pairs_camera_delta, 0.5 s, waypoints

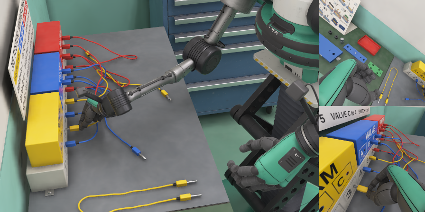R -239 59 1366, -52 72 46, -16 -61 77, 0, tips 14 40 124, 16 55 126, 6 44 71, -10 40 64, -21 39 58. L 157 101 860, -46 3 89, 54 -78 31, 25, tips 15 -26 124, 21 -67 126, 4 -67 125, -12 -68 122, -27 -69 109. Base. Camera 939, -3 -78 -62

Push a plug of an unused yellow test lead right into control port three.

R: position x=-16 y=+2 z=-2 rotation rx=-0.1 ry=-0.3 rz=+0.1 grip=+1 thumb thumb_x=+2 thumb_y=+7 thumb_z=-2 index index_x=+2 index_y=-9 index_z=-3 middle middle_x=+0 middle_y=+0 middle_z=-3 ring ring_x=+0 ring_y=+0 ring_z=-2 little little_x=+0 little_y=+1 little_z=-2 | L: position x=-2 y=+1 z=+0 rotation rx=+0.0 ry=+0.1 rz=-0.1 grip=+1 middle middle_x=+0 middle_y=+0 middle_z=+0 ring ring_x=+0 ring_y=+0 ring_z=+0 little little_x=+0 little_y=+0 little_z=+0 | base forward=+0 left=+0 turn_left=+0.0
